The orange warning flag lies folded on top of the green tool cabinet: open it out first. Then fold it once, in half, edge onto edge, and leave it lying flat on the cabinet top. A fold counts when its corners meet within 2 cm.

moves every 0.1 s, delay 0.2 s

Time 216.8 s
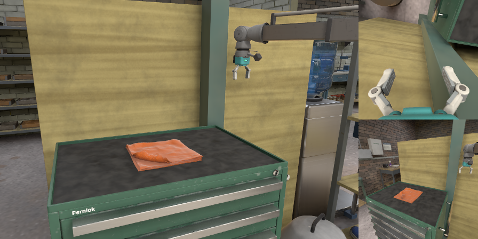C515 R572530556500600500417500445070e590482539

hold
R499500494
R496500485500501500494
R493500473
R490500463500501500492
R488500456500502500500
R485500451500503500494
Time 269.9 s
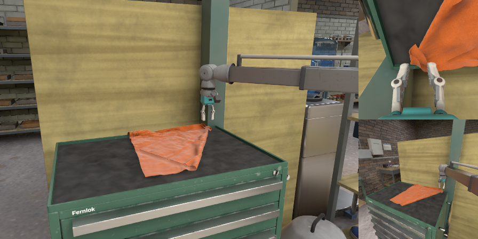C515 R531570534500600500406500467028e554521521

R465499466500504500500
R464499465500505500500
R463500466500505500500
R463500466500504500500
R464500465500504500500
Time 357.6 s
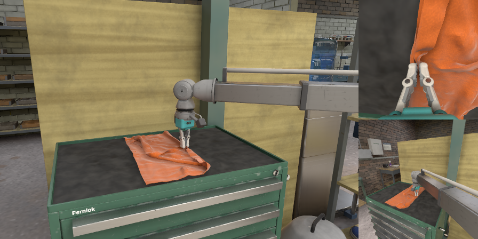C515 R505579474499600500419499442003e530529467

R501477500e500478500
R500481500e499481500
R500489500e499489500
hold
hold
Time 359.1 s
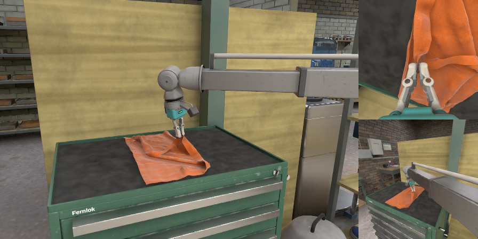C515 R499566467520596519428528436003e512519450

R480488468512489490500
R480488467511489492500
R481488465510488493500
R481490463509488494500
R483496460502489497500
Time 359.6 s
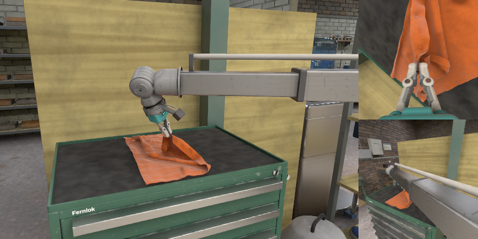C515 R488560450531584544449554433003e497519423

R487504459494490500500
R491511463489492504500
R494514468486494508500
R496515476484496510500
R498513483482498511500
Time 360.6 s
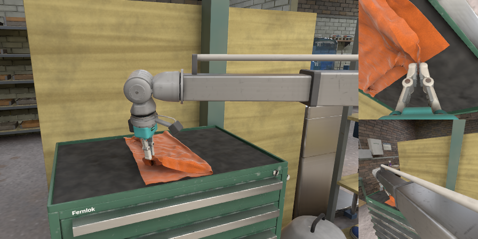C515 R479568420506598518459519411003e502520411

R500501499493500502500
hold
hold
hold
hold
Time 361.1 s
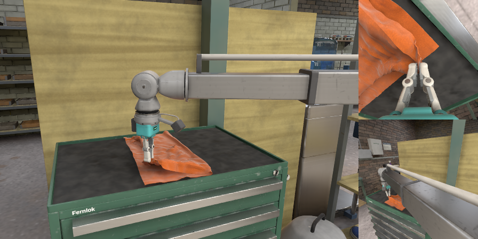C515 R479568419500600500458500409003e504520418

R497499494
R493500488
R492500487
R494500491499500500500
R497499495
hold
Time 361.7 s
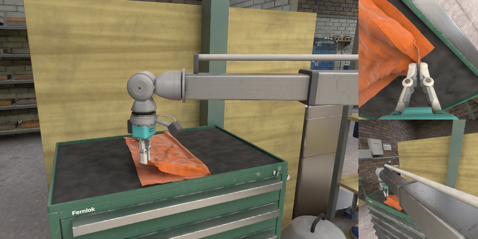C515 R477569415500600501458501409003e502520414

hold
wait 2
R501502500
R501509500e501509500
R500517500e500517500
R499522500e500521500
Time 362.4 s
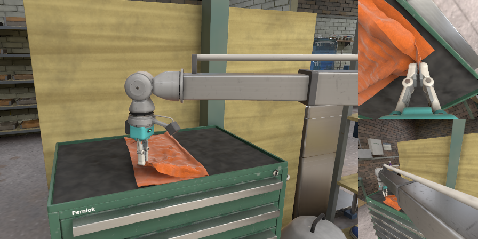C515 R476569414500600500458500409003e501520413

R500521500e500521500
R500514500e501515500
R500506500e501506500
hold
hold
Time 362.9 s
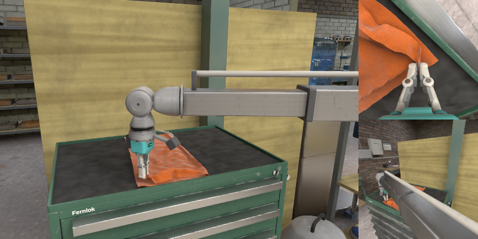C515 R476578414500600500458500409003e501530413

R498499499
R495499498
hold
hold
hold
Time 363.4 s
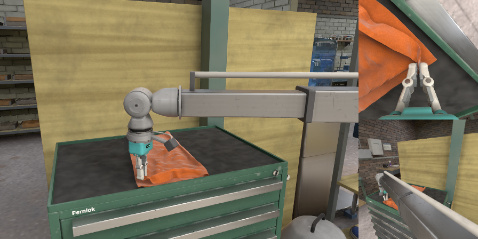C515 R474579414500600500458500409003e500530413

R500501500
R500505500e500505500
R500507500e500507500
hold
hold
hold
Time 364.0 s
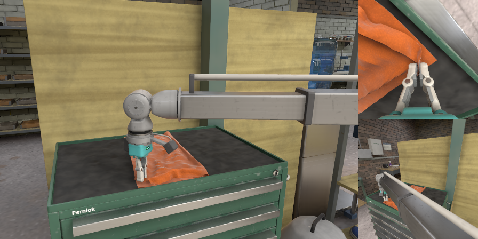C515 R474580414500600500458500409003e500532413

hold
R499500500500502500500
R499500499500505500500
R498500499500507500500
R498500499500508500500
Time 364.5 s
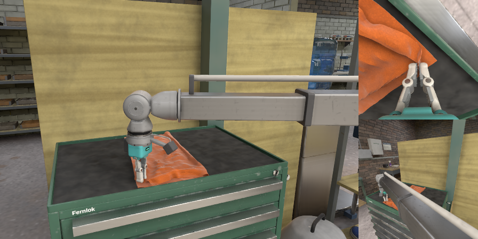C515 R474581414500600500455500411003e499532413

R499500500500507500500
R499500500500504501500
R500500500500502501500
R500500500500501500500
hold
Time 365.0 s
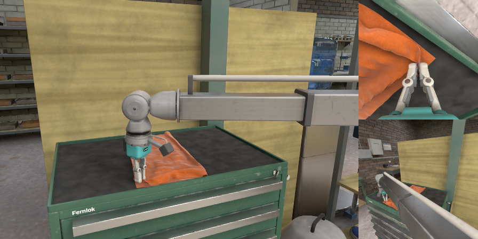C515 R473581413499600500446500416003e499532413

hold
hold
R500502500
R500504500
R500503500
hold
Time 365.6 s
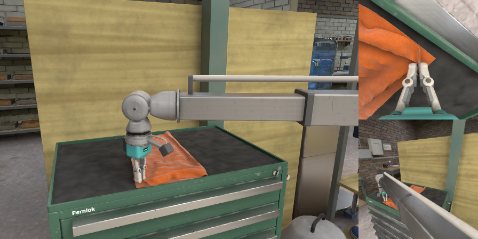C515 R473581413500600500446500416003e499532413

R500501500
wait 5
R498501498500500500511
R497501496500500500521
R497501494
R496501494
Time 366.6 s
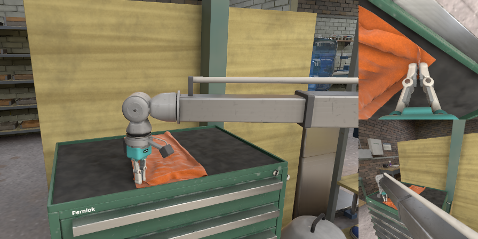C515 R473582413499600500446500416005e498533412

hold
hold
hold
R500500500
R500495500e500495500
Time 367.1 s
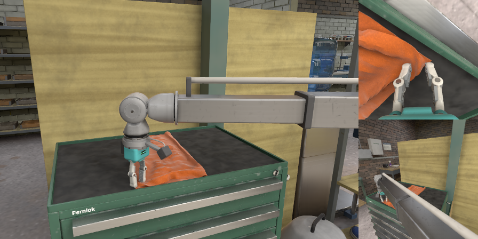C515 R472582411499600500446500416023e498533411

R499487500e500487501
R500479501e499481501
R501476501e500478501
R500479500e500479500
R500485500e499486500
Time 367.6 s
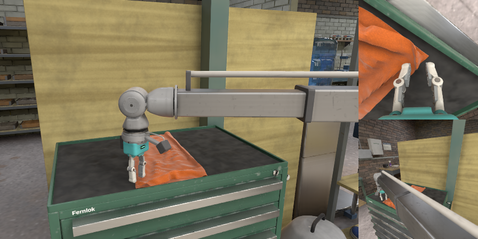C515 R472577411499600500446500416024e498528411

R500494500
hold
hold
hold
R499500509501500501500
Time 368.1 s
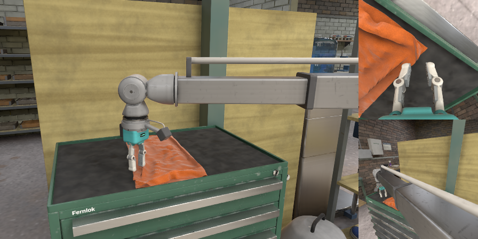C515 R472570411499600500446500416024e498521411

R496500520
R494500531502501502500
R492500539503502504500
R491499546503502505500
R491499550503502505500
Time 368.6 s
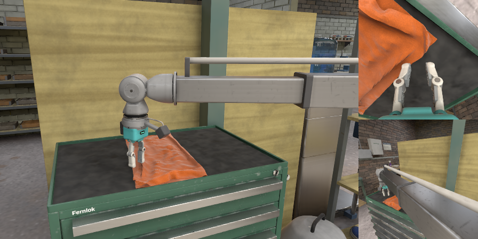C515 R471570419498600502445500416024e497521417

R490499551504502505500
R490498550504502505500
R490498551504502505500
R491498551504502505503
R491498550504502505503
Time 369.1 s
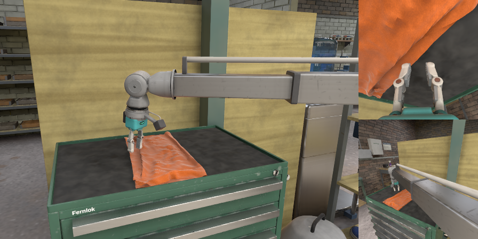C515 R465570449488599509442500419024e496521443

R490497550504502505500
R490497550503501505500
R491497550503501505500
R492497543503502504500
R493497535503502504500
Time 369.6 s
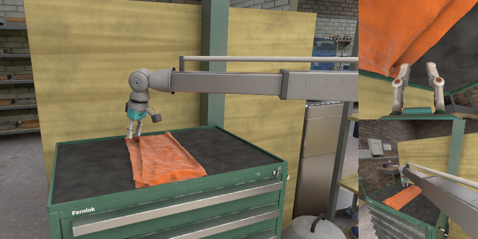C515 R461569475480597516439500420027e495522461

R495498524502501503500
R498498516
R499499507501500501500
hold
hold
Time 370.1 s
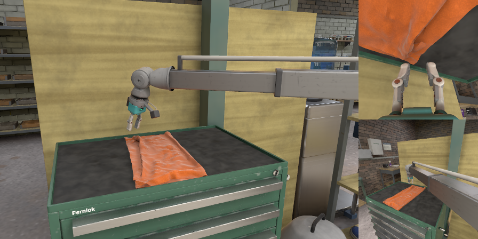C515 R457568493475595520438500422027e494521476

hold
R499499499500503500500
R498499497500507500497
R497500496500510500500
R497500496500512500496
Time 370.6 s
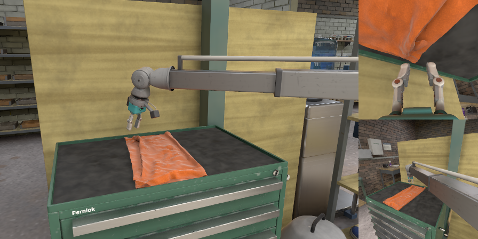C515 R457568493475594521436500423027e494521475

R497499496501513501500
R498499497501511501500
R499499498500508501500
R499500499500505500500
R499500499501503500500
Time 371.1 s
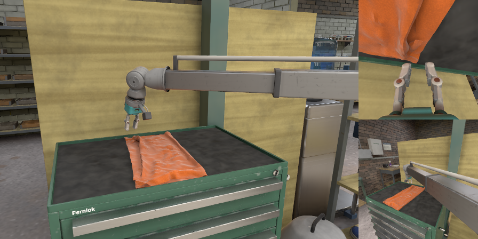C515 R456567490479594527421500439023e490521471

hold
R501499500500500500500
R501499500
R500500500
R500506500e500506500
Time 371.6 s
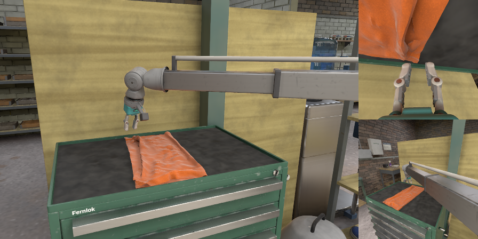C515 R455567490480594528418500442023e490521470

R500513500e500514500
R500520500e500519500
R500522500e500521500
R500519500e500519500
R500510500e500511500
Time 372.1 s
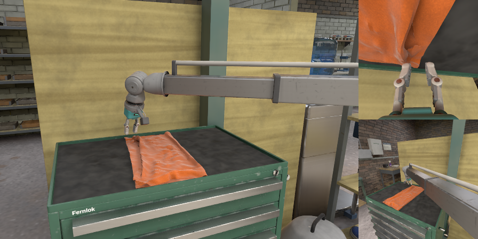C515 R455572490480594528418500442023e490527470

hold
hold
R500498501501500501500
R499498503503500502500
R499498502
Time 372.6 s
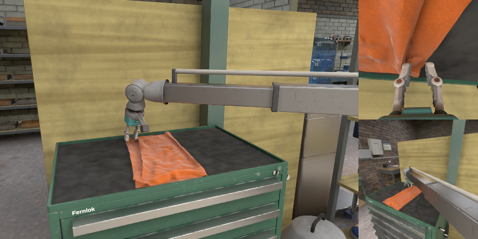C515 R455578490480594528418500442023e490532470

hold
hold
hold
R500502500
R500506500e501507500
R500510500e501511500
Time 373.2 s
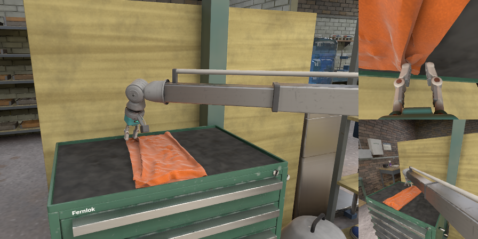C515 R455577491478593531418500442023e490532470

R501509500e501510500
hold
R500500500
hold
hold
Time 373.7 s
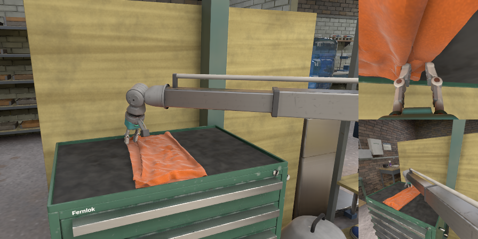C515 R455581491478593531418500442023e490535470

hold
hold
R500501500
hold
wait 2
R500500500500500500490
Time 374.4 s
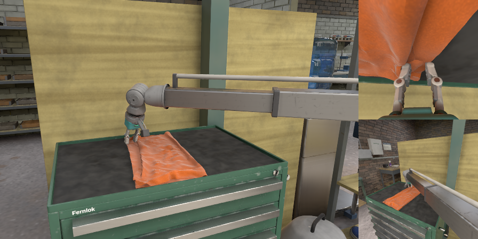C515 R455581491478593531418500442023e490536470

R500501500500500500490
R500500500500500500490
R499500500500500501491
R499501500500500501494
hold
hold
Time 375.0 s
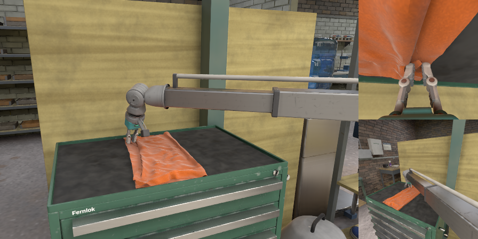C515 R455581491478593531418500442009e490536470

hold
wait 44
R499499500
R499494500e499493501
R500485500e500485500
R501478500e500480500
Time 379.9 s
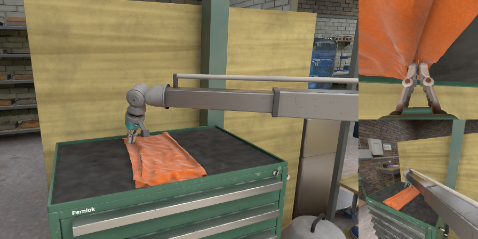C515 R455581491478592531418500442003e490536469

R500477500e500478500
R500482500e499482501
R500490500e500490500
hold
hold
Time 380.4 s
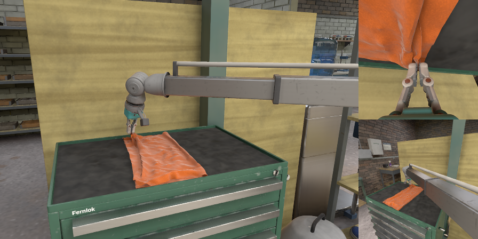C515 R455570491478592531418500442003e490525470

hold
hold
R497500500497503503500
R494499500494506508500
R492498502491510512500
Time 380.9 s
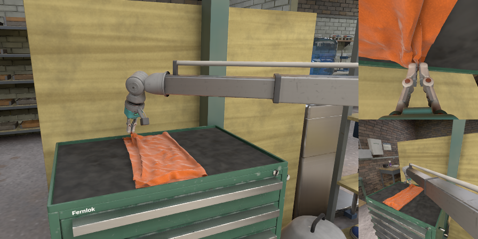C515 R455571491477593531418499443003e490525470

R491497503488513514500
R490496503487514514500
R491496503488515513500
R492495504488516511500
R493496505488516510500
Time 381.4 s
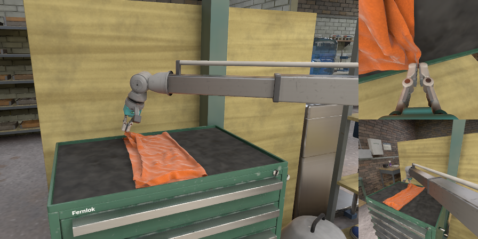C515 R449569493460590519411467469003e493525476

R494497507489517508500
R495497507489518506500
R496497508490519506500
R497497508490519506500
R498498508490518506500
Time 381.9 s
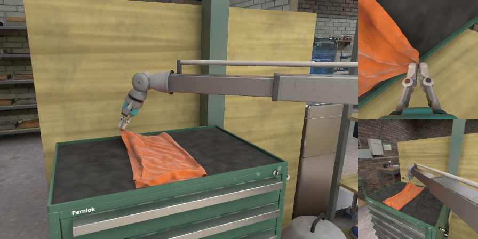C515 R446568496453587515413452504003e494525480

R498497508491518505500
R499497508492518505500
R500498507492516505500
R501499506494512504500
R501499504496508502500
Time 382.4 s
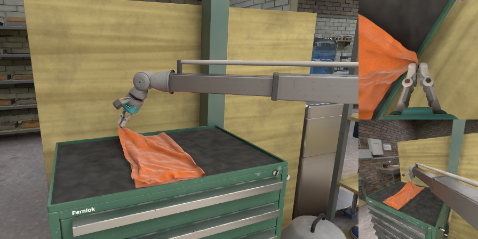C515 R445566501449584517428447545003e494525484

R500499502
hold
R500499500500500500500
hold
R500500500
R500505500e500505500
R500513500e501513500
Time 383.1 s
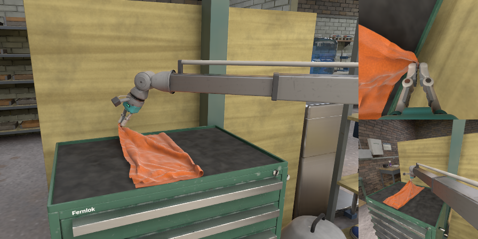C515 R446566502448584518433447552003e495525485

R500520500e500519500
R500522500e500522500
R501520500e501520500
R501513500e501513500
R500504500
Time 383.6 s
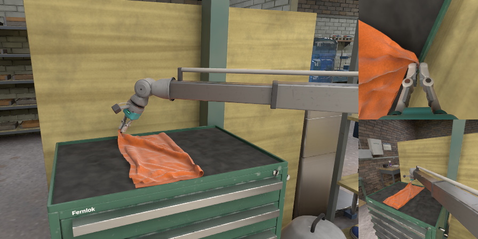C515 R445574502449584518432447552003e495533485

hold
hold
hold
R501500500503496499500
R501500501505492498500
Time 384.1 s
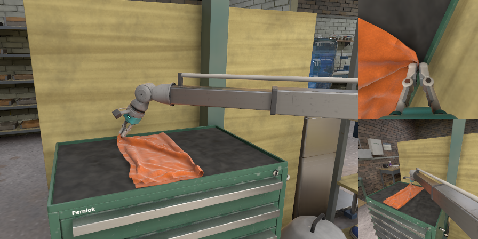C515 R446577502448584518432447552003e495536485

R501500502507489498500
R502500503508487497500
R502500502508486497500
R501499502509486497500
R501499502509486496500
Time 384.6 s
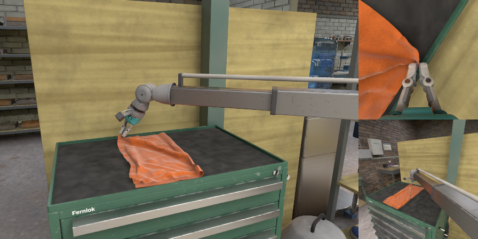C515 R446577503449584518424446535003e495536486

R502500502508487496500
R502500502506490498500
R501500502504493499500
hold
hold
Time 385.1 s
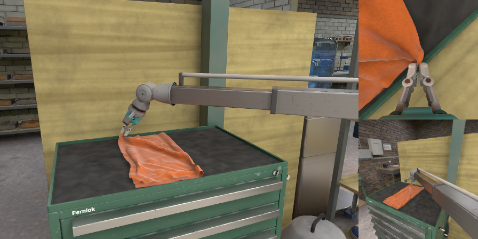C515 R447577504449584518415447506003e496536487

hold
hold
R500500500
R500503500
R500504500
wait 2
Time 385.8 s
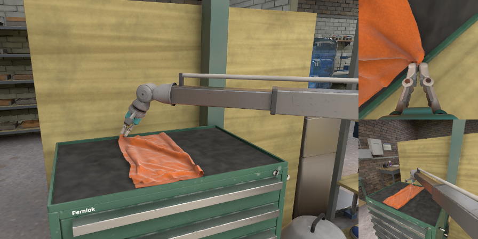C515 R447578504449584518415448503003e496537487

R501499499501500500515
R500500499
R500500500
hold
hold
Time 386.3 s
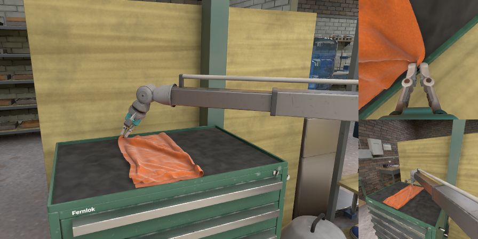C515 R447579504449584519415448503009e496537487

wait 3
R500499500
R500494500e500494501
R500486500e500486501
R501478500e501481500
R501475500e502478500
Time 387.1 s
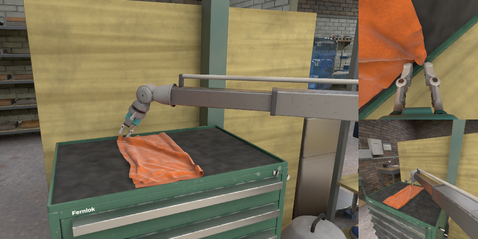C515 R447577504449584519415448503018e496535487

R500476500e501478500
R500480500e499480501
R500489499e499489501
hold
hold
